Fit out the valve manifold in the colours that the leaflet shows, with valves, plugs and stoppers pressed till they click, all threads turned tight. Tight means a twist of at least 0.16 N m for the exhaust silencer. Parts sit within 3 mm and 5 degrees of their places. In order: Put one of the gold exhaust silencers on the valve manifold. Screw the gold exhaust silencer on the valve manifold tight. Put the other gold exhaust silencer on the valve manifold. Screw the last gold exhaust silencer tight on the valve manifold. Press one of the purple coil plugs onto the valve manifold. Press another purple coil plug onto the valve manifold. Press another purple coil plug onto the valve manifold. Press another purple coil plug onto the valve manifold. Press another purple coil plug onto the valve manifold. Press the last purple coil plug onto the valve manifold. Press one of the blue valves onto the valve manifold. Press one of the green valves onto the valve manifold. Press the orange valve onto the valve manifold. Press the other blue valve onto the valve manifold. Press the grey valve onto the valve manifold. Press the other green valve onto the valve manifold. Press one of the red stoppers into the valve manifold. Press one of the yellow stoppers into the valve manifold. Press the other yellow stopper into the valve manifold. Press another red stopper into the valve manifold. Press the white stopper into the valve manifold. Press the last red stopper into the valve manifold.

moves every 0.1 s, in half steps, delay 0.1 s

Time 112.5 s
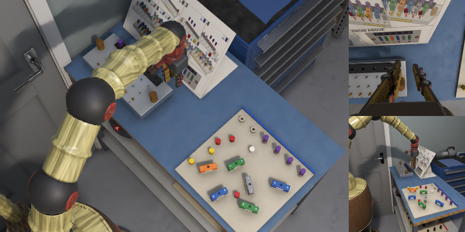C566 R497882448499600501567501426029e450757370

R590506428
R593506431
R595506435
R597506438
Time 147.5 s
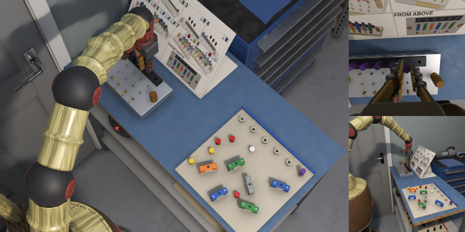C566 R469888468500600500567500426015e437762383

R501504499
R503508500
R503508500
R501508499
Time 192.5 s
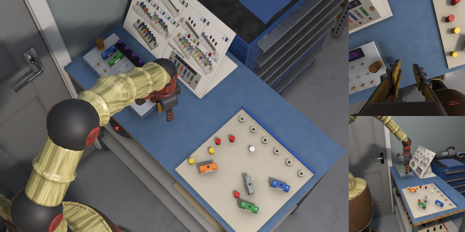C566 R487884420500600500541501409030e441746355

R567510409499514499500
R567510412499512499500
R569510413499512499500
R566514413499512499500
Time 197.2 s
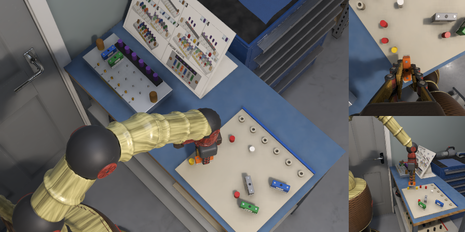C566 R512883388501600500525500403017e449743341

R432480589501484501500
R430484588503484503500
R430484585503486503500
R430484585501486501500
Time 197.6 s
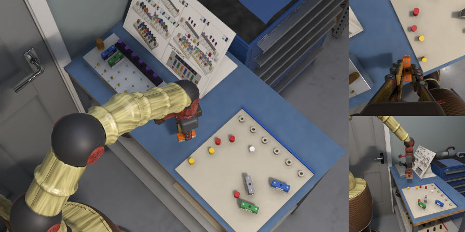C566 R497880407501600499535499406017e443742347

R430486585501484501500
R430486588501484501500
R430486588501486501500
R430488588501486501500
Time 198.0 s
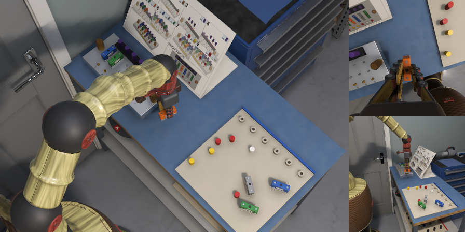C566 R484878423501600499544499410017e439743353

R430488585501486501500
R430488585501486501500
R430490588501484501500
R430492588501484501500
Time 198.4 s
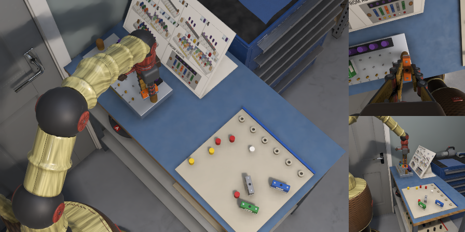C566 R470876442501600499553499415017e434746363

R431492587501486501500
R430494585504486501500
R433504582503486500500
R444526568501488501500
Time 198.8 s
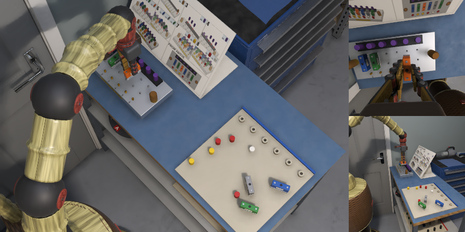C566 R455875461500600499562499422017e429752374

R459544552501492501500
R479554525
R494546506
R500532494
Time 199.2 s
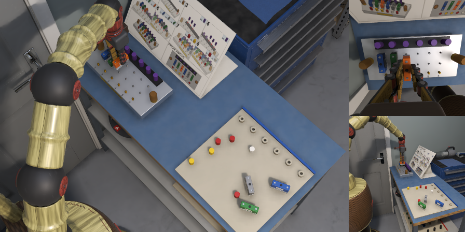C566 R446883474500600499567499425017e426760384

R500516494
hold
R499500499
hold
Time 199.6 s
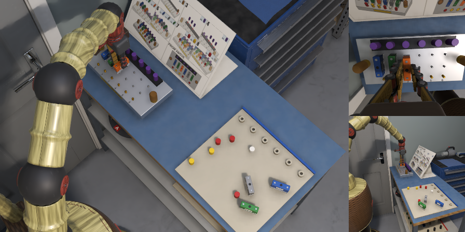C566 R446888473500600500567500425017e427762386

hold
hold
hold
R500494494
hold
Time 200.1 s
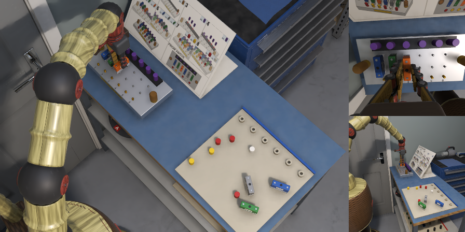C566 R446889473500600500567500425017e427762386

hold
hold
R500500497500498500500
R501504499
R503506500
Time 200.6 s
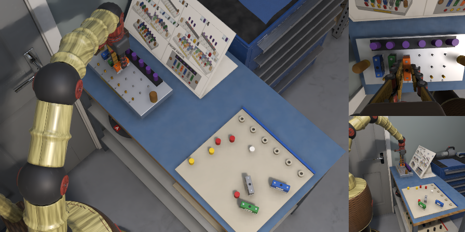C566 R446889473500600500567500426017e427762386

R503506500
R501508499
R498512496
R498516496
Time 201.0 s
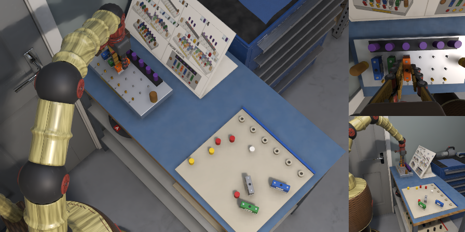C566 R446892474500600500567500426017e427764387

R498518496
R498522496
R500526497
R500528497
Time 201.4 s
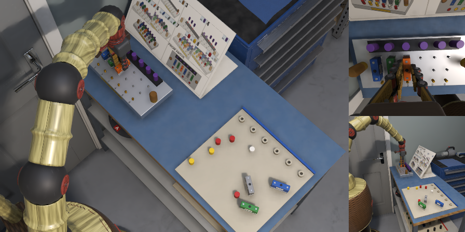C566 R446893473500600500567500426017e427765388

R498524496500500500500
R498516496
R498506496
R498498496
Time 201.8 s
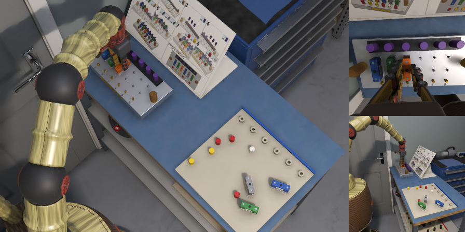C566 R446893474500600500567500426017e427765388

R498492496
R498490496
hold
hold
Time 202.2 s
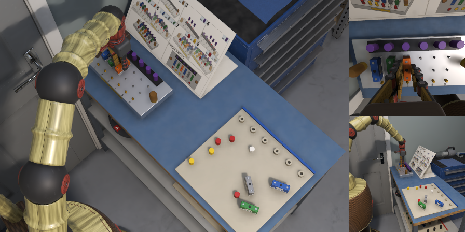C566 R446893473500600500567500426017e427764387

R498490496500500500510
R498490496500500500508
hold
hold
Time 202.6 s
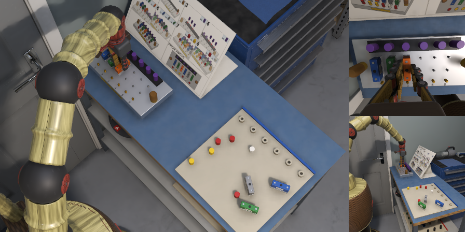C566 R446893473500600500567500426019e427763387

hold
hold
hold
hold
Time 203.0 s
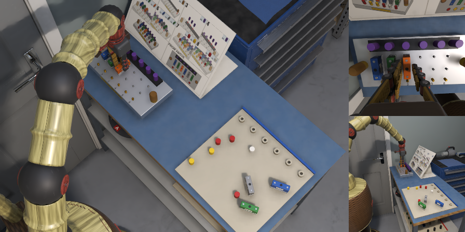C566 R446892473500600500567500426025e427763387

hold
hold
R501476496
R504456493
R519440480500504500500
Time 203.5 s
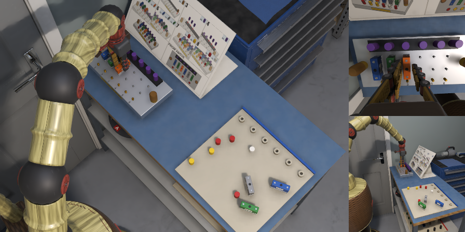C566 R446889473500600500567500426025e427761385

R539440462500508500505
R564456445500516500500
R580480430500520500500
R587498423500522500500
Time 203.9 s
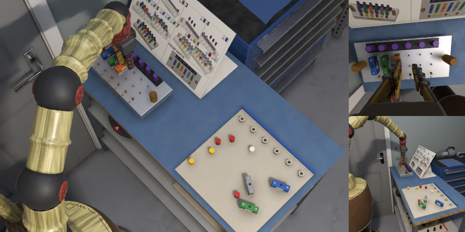C566 R456880465500600500561500421025e432754376

R587500423499522499500
R587502423499522499500
R586502424499522499500
R586504421499522499500
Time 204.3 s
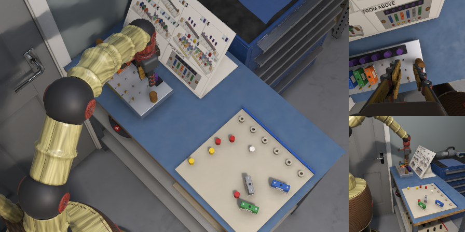C566 R475881449500600501547501412030e439751368

R587504423499522499500
R587504423500522500500
R587504423499522499500
R587502423499522499500
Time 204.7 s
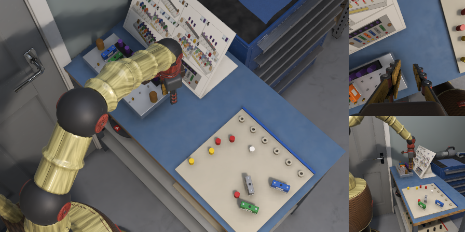C566 R491882435499600501534501406030e445750363

R586504421499522499500
R586504421499522499500
R587506423499522499500
R587506423499522499500
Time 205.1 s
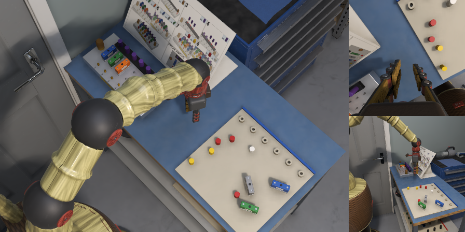C566 R512884417499600500516500401030e456751355

R587506423499522499500
R586506424500520497500
R586506424500520497500
R586506421499522499500
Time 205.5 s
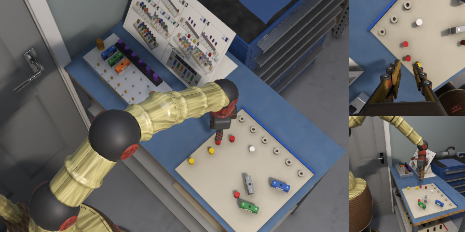C566 R531886401499600501501501400030e465753349

R587506423499522499500
R587508423499522499500
R586508424500522497500
R586508424500522497500
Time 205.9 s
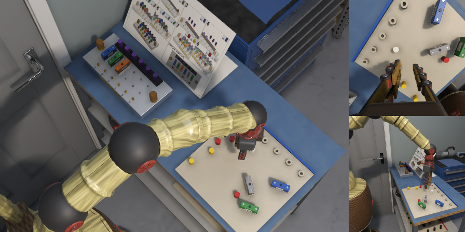C566 R550888385499600500484500401030e475758343

R584508426499522499500
R579508432499520499500
R569508439499518499500
R554506449500514497500
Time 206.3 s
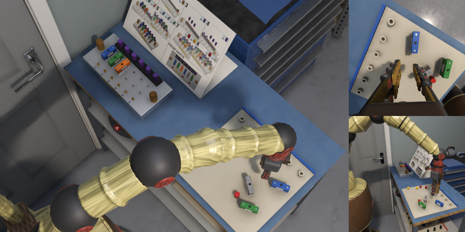C566 R565890372499600500471500404030e484763339

R540504461500510497500
R525500477500506497500
R514498488499504499500
hold
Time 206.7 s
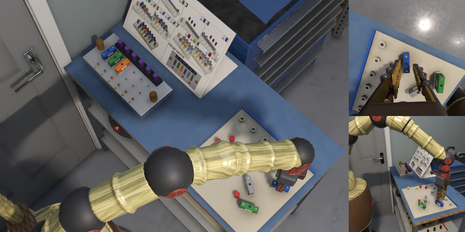C566 R576892363500600501463500407030e490767335

hold
hold
hold
hold
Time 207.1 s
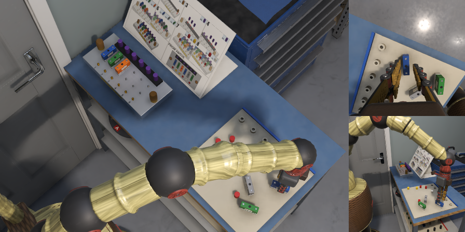C566 R576892363500600500462500407030e490767335

hold
hold
R496496504
hold
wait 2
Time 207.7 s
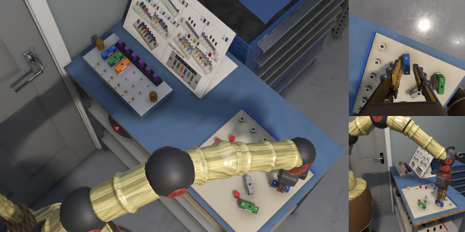C566 R576892364500600500462500407030e490767335

R497514500
R499530501
R497530503
R499516501
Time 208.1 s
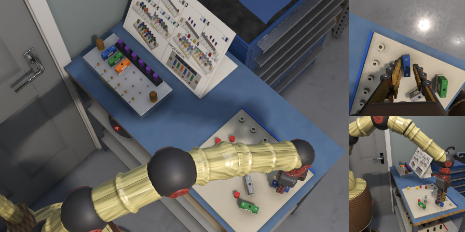C566 R576897364500600500462500407030e491770336

R496510499
R496508499
R496504499
hold
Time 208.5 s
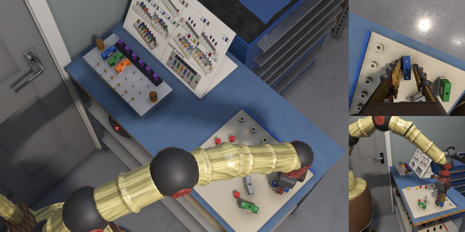C566 R576899364500600500462500407030e492771336

hold
R497496500500500500470
hold
hold
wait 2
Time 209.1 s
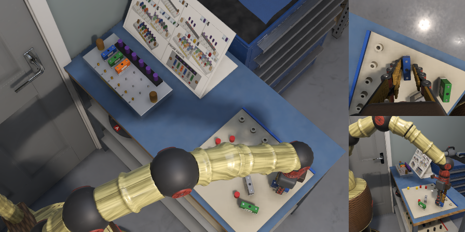C566 R576899364500600500462500407022e492771336

hold
hold
hold
hold
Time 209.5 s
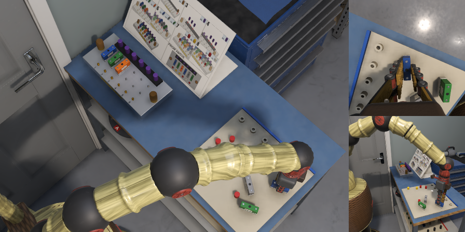C566 R576899364500600500462500407017e492771336

hold
R497478500
R494456503
R479438516501496499500
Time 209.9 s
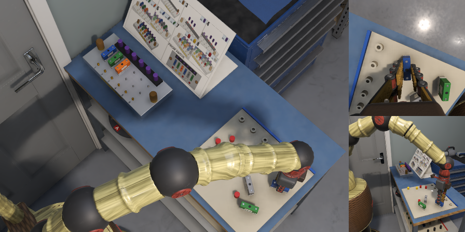C566 R576897364500600500462500407017e492771336

R460436531500492500500
R440446548500486500500
R425464561499482501500
R415478569499480501500
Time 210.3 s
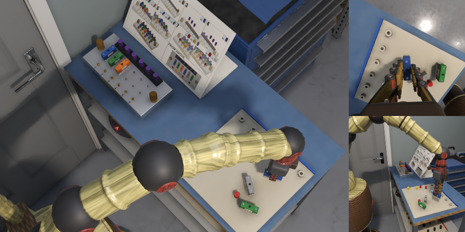C566 R567886371501600500470501405017e484762337

R415484569500478500500
R415484569501478501500
R414484567501478501500
R415486566500478503500
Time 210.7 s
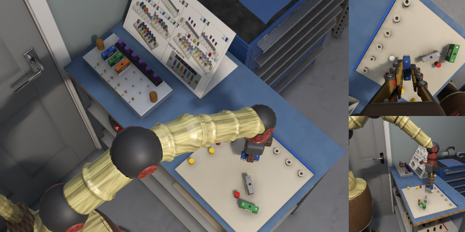C566 R549883386501600500485500401017e473755342

R415488566500478503500
R417486567501478501500
R417486567501478501500
R417486567501478501500
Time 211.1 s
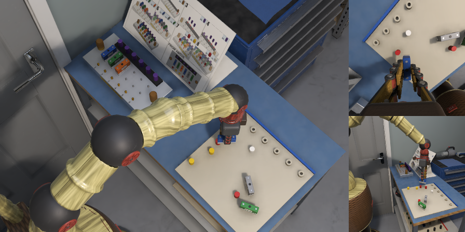C566 R531881401501600500501500400017e463751347

R417488567501478501500
R417488567501478501500
R418488566501478501500
R418488566501478501500
